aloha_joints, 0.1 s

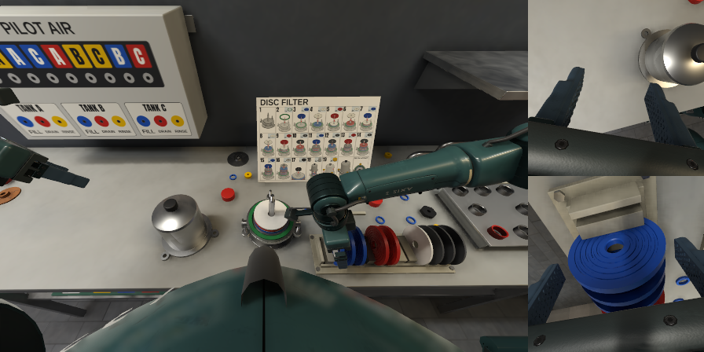R joints 87 35 -113 124 -107 91 2, 327 -184 86, 1 -35 -94, 100 0 1, 108. L joints 131 100 -116 123 -88 81 0, 379 398 271, 38 -17 -91, -42 -91 0, 61. Torso joints 491. Base. Head 0 47. Camera 109 0 559, 68 0 -73, 0 -100 0
[2.295, 1.738, -2.031, 2.140, -1.527, 1.416, -0.002, 0.55, 1.515, 0.620, -1.970, 2.157, -1.861, 1.596, 0.029, 0.98, 0.491, 0.000, 0.000, 0.000, -0.001, 0.818]

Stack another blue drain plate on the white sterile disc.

[2.295, 1.739, -2.031, 2.140, -1.527, 1.415, -0.002, 0.55, 1.469, 0.607, -1.997, 2.124, -1.917, 1.564, 0.031, 0.98, 0.491, 0.000, 0.000, 0.000, -0.001, 0.817]
